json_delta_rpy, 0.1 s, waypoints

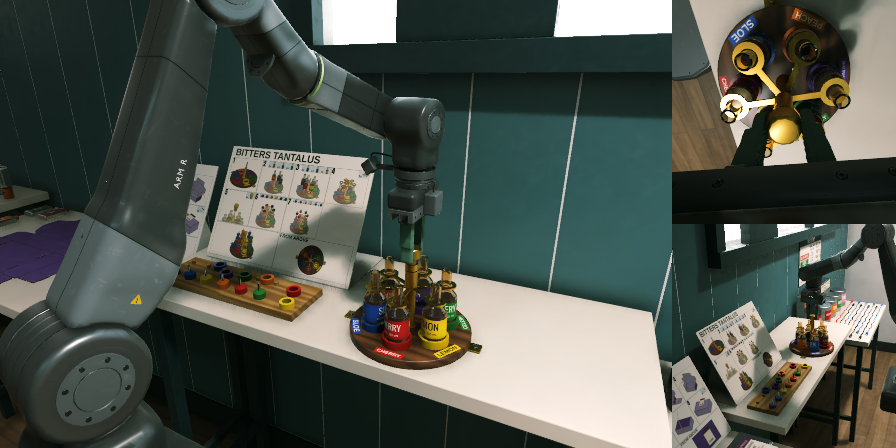R 557 -184 163, 0 0 -100, 100 -5 0, 31. Base. Camera -147 -441 494, 81 47 -35, 49 -87 -2

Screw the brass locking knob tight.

{"arm": {"position": {"x": -0.7, "y": -0.3, "z": 0.5}, "rotation": {"roll": 0.0, "pitch": 0.1, "yaw": -27.5}, "grip": 0.00}, "base": {"forward": 0.6, "left": 0.0, "turn_left": 0.0}}
